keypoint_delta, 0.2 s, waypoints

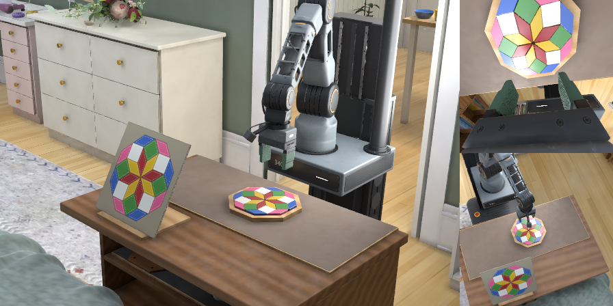R 139 724 1802, 0 100 -1, -74 0 67, 70. Camera 861, 0 36 93, 100 -1 0

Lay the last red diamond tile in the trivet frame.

done
